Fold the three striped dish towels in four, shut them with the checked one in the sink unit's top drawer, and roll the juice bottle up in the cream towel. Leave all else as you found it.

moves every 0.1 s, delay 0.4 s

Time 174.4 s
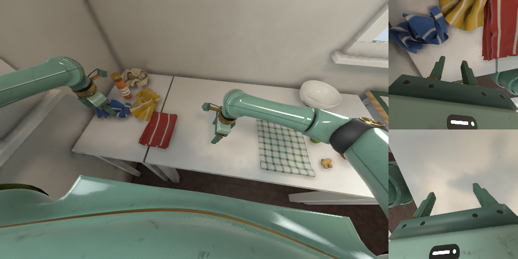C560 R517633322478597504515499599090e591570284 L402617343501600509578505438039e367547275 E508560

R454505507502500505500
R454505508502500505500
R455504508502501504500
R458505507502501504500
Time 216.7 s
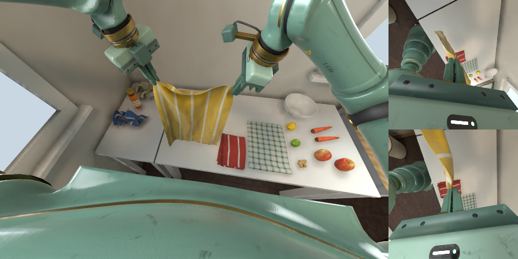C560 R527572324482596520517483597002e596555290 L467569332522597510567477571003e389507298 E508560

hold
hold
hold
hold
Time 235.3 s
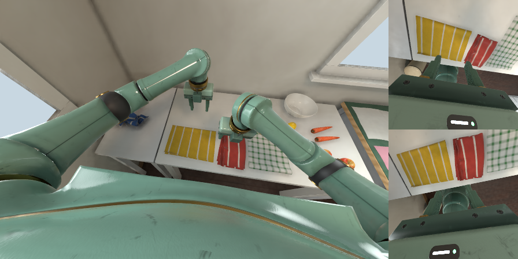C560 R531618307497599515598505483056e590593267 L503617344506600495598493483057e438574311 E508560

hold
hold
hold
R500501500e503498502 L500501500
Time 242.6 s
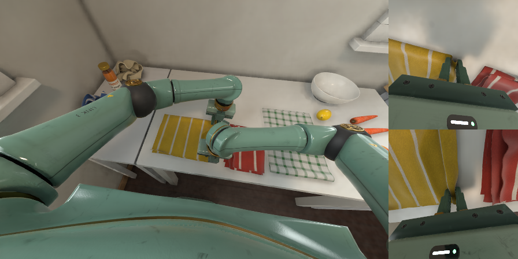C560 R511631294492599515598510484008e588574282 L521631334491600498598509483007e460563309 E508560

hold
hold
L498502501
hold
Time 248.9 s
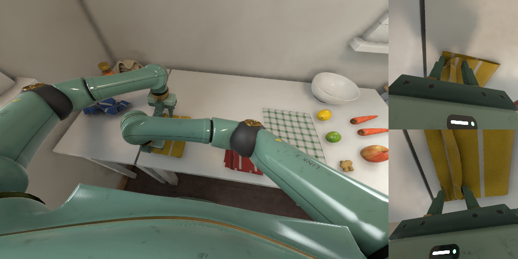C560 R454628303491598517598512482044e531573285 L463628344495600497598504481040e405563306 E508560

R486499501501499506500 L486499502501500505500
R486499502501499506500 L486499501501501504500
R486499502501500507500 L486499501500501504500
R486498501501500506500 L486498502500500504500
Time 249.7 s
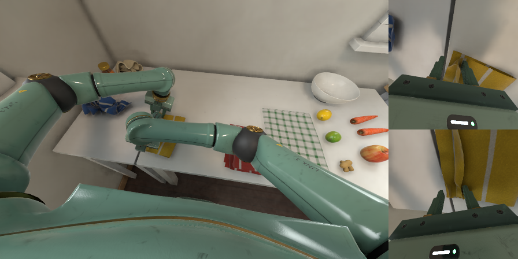C560 R443627305467592520592536485044e533578283 L452628345467595501593532482040e409559309 E508560

R517483499499498498500 L488485496499505498500
R533485497499496496500 L484487493498511496503
R541485496499496495500 L482488490497514495500
R543486496499496494500 L482489490496514495503
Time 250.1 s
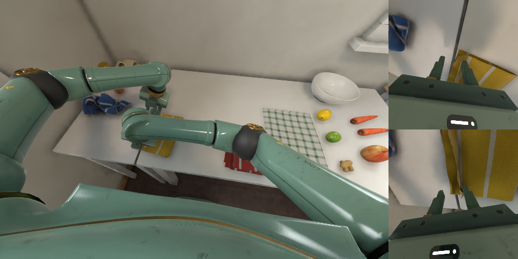C560 R442622305465592520591538486044e533576284 L448623346466594502592534481040e407555309 E508560

R543486496499495494500 L481490490496514495500
R544486496498495494500 L481490490496515494504
R543486496498496494500 L482489490496515494500
R543486496498496494500 L482489490497514495503
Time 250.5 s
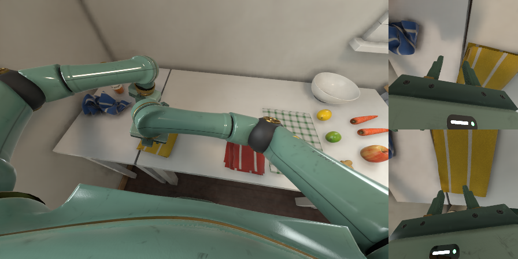C560 R456614304469593518594533490044e542574288 L441616343472596504590528466050e397552305 E508560

R543486496499495494500 L482489490497514495500
R544486496499495494500 L482489490496514495503
R543486496498496494500 L482489490496514494500
R540487496498496494500 L483490491497513495500
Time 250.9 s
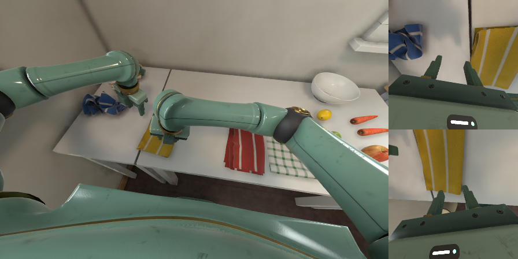C560 R474608302475596515597526496044e557570292 L433612339481598504582518445057e386550297 E508560

R525491497 L489493494498508497500
R509497499
R502500500
hold
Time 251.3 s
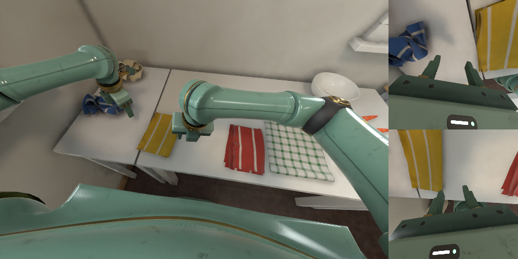C560 R492602301482598512598518502044e572562293 L425607335490599502569509428060e377548288 E508560

R500499499
R500494499e501480503 L500494499e500499498
R500486500e503455503 L499485499501500500500e501491497
R500477500501500500500e503440501 L500477499e502482496
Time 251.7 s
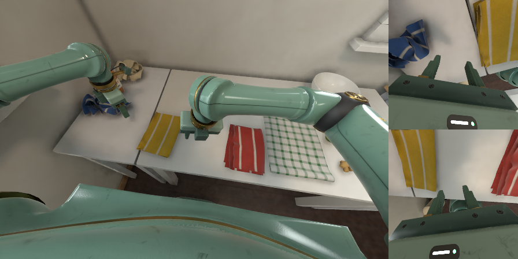C560 R497601300484598511599516503044e577559293 L423606334491600501566507425060e374547285 E508560

R500472499e501439498 L500473499e502478497
R501473499e500447496 L500474499e503478498
R501476500e499455495 L500477500e503479498
R500479500e499460494 L501480500e503480498
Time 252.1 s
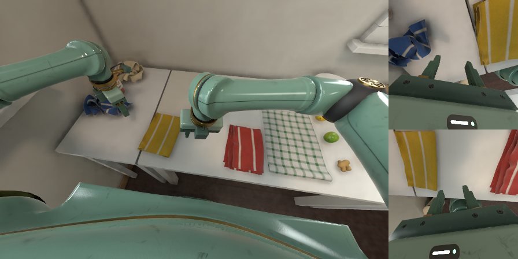C560 R497601302484598511599516503044e578553295 L423605335491600502566507425060e374549286 E508560

R500482500e498463494 L500483499e503481498
R500488500e497468495 L500488500500500500500e503484498
Re496480498
hold
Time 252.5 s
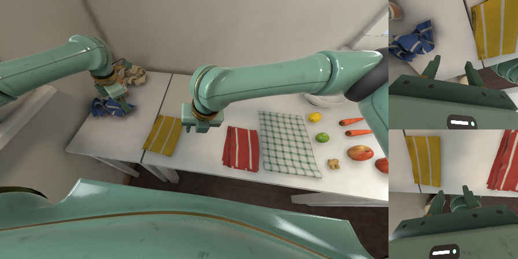C560 R498599306484598512599515504044e578539298 L424604339491600502566507425060e376549289 E508560

hold
L500498500500500500500
hold
R504499500500499501500 L502501498500502500507
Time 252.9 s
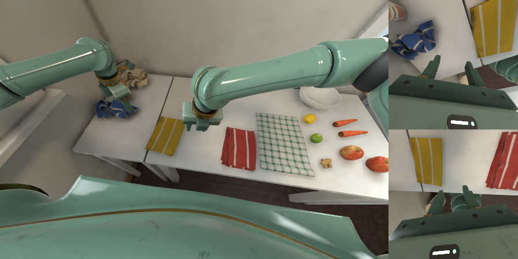C560 R498602308484598512599515504044e577533299 L425607342491600502566507425060e377549291 E508560

R514499501503496501500 L509508497500508499500
R523499501506492502500 L515514495499514499512
R527499501508490502500 L518516493499517499500
R528499501508491502500 L518516493499517499506
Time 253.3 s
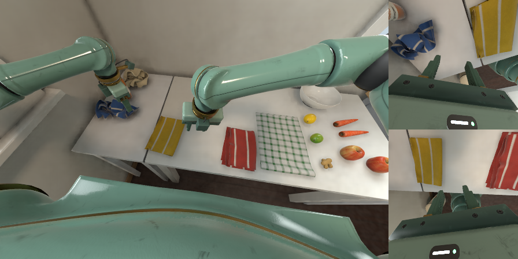C560 R498601308484598511599516504044e577532299 L425606342491600502566507425060e377549291 E508560

R527499502507491502500 L517516494499517499500
R527499502507491502500 L517516494499517498506
R527499502507491502500 L517517493499517498500
R527499501507491502500 L517517493500517499507
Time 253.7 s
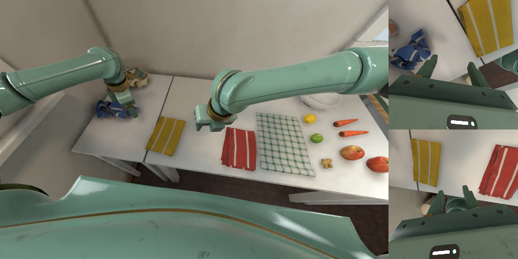C560 R507601309479596518597518517044e588533295 L431612339493600502549505413079e379552292 E508560

R526499501507491502500 L517516494500516499500
R526499501508490502500 L517516494499517498506
R527499501508490502500 L517516494499517498500
R527499501507491502500 L517516493499516499506
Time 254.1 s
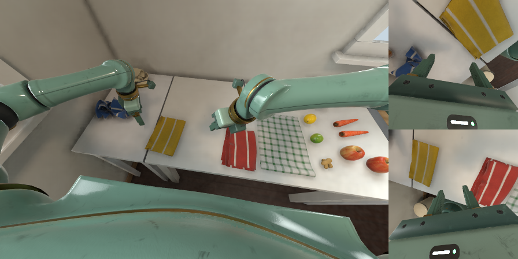C560 R518601309474593525594518530044e603537286 L437619337495600501528503404085e382557293 E508560

R527499501507491502500 L517516493499516499500
R527498502507491502500 L517517494499517499506
R527498501507491503500 L517517494500517498500
R523499501507492502500 L514517494500515498500
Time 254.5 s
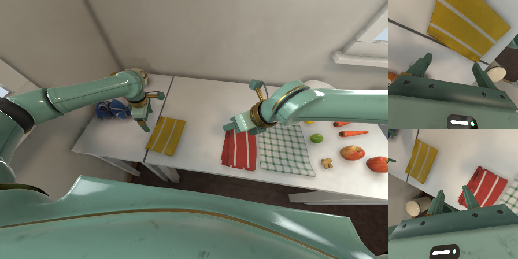C560 R529600310467589531588517545044e616540273 L444626335498600501503501400098e386562294 E508560

R513499500 L505517497500508499500
R504499500501499500500 L496518499
L492518500
R499500500500500500500 L492516500
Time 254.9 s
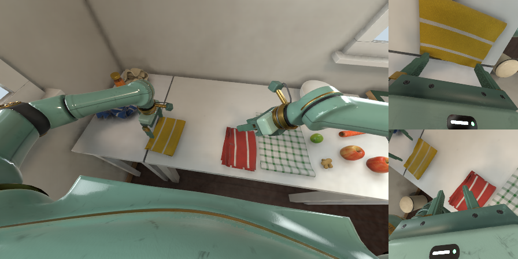C560 R542600311459584536579514559044e626541258 L452635332500600500476500403110e391568296 E508560

L492513500
L491512500
L489511500
L490510500
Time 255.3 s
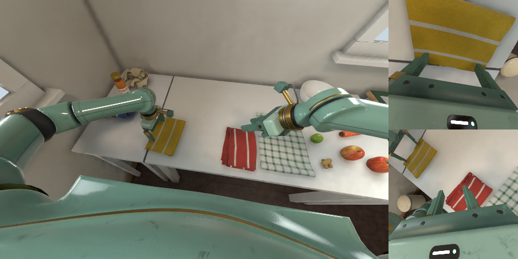C560 R544599311458583537578513562044e628541253 L451643331500600500471500404110e392571294 E508560

L494507500
L498504500
hold
hold
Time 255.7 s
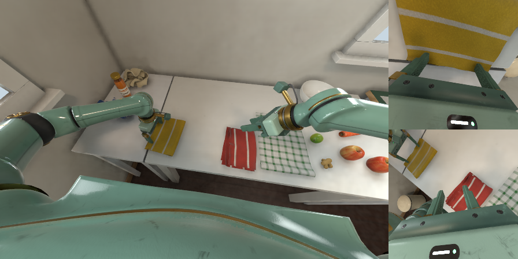C560 R544600311457583537578513562044e628541253 L447648332500600500472500404110e391573292 E508560

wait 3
L487501498500499500500
L475501496500498500500
L470501495500498500500
L470501495500498500500
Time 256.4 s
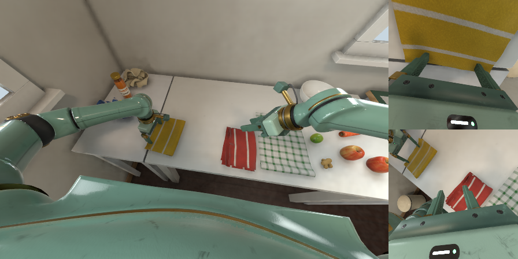C560 R544600311457583537578513562044e628541254 L446649332500600500472500404110e390574291 E508560

L470501495500498500500
L470501495499497500500
L470501495
L470501496500498501500
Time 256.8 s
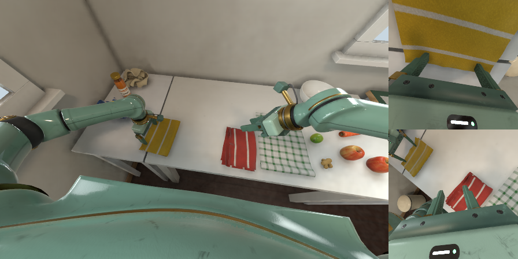C560 R544600311457583537578513562044e628541253 L440649331500600500473500404110e385571288 E508560

L470501495500497501500
L470501495500497500500
L470501495500498500500
L470501495500498500500
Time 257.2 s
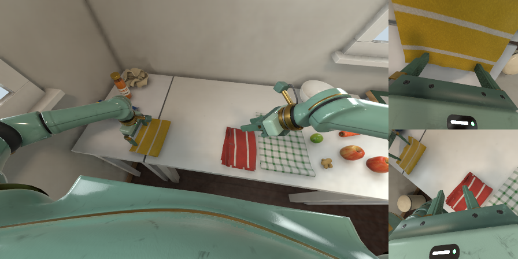C560 R544600311457583537578513562044e628541254 L426649329500600500477500403110e378567282 E508560

L469500495500497500500
L471501496
L482501497
L493500499500499500500
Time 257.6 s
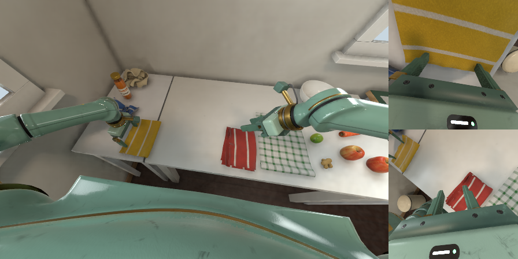C560 R544600311457583537578513562044e628541254 L414649328500600500480500402110e372563277 E508560

hold
hold
L500489500500499501496
L500477501500497500490
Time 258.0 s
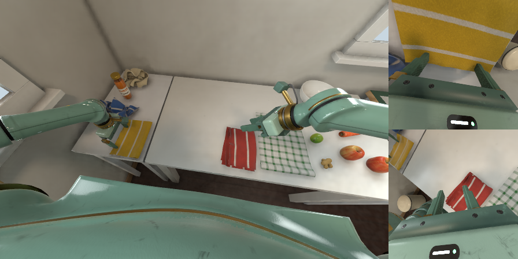C560 R544600311457583537578513562044e628541254 L403649326500600501483501402110e369559273 E508560

L501473503500496500500
L502476506499496500492
L504482511500491499500
L505487516501485498491
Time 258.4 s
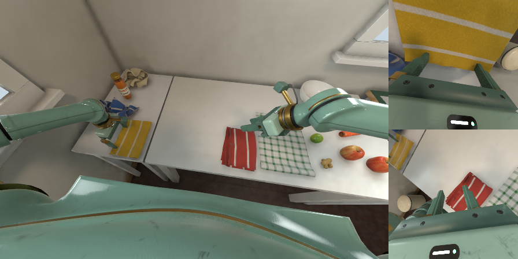C560 R544600311458583537578513562044e628541253 L403648326500600500484500401106e368558272 E508560

L506491519502483497500
L506493521502483497492
L506493523502483498500
L506494523502482498491
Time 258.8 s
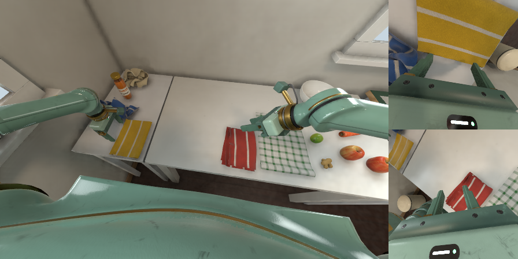C560 R544600311457583537578513562044e628541254 L403638328500600500490500400092e367554273 E508560

L507494523502482498500
L506494522502483498491
L506494523502483498500
L506494523502483498492
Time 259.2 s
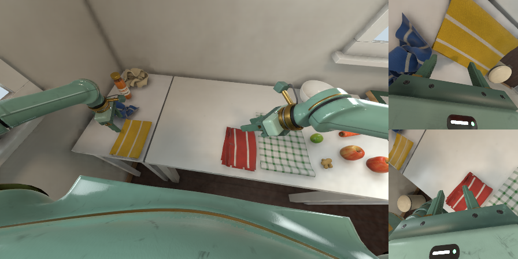C560 R544600311458583537578513562044e628541254 L406634337503600503515502401075e370556276 E508560

L506494522502482498500
L506494522502482497491
L505497523502483497500
L504501523502483498496
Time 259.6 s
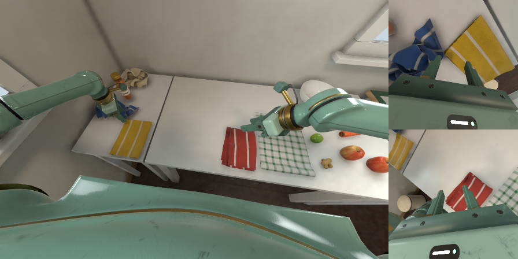C560 R544600311458583537578513562044e628541253 L408632346505600507541504409057e374559282 E508560

L504510522501485498500
L504517522501486497496
L503523522501487497500
L501524520501489498500
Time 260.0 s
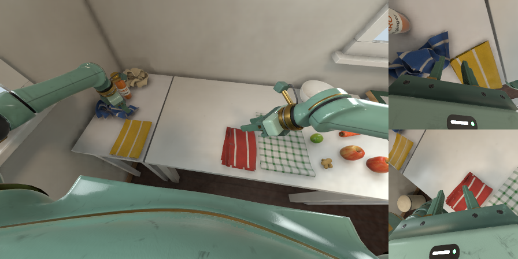C560 R544600311458583537578513562044e628541254 L411630358507599511566503425040e378560287 E508560

L501516513501493499500
hold
hold
L499500499
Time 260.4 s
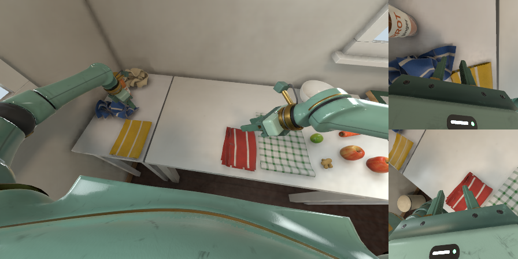C560 R544600311458583537578513562044e628541253 L413637367509599513581501441032e386565293 E508560

hold
L501504499500500501500
L502507499501500501500
L502509498501500502500
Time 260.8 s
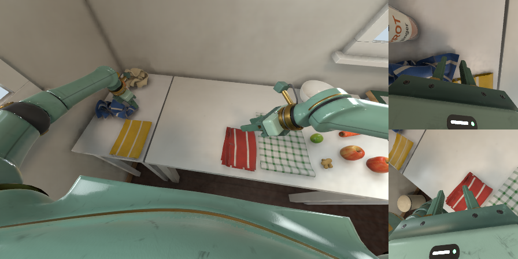C560 R544600311458583537578513562044e628541254 L413641371509599514584500446032e390567295 E508560

L502510498501500502500
L502511499501500501500
L500512499
L500511499
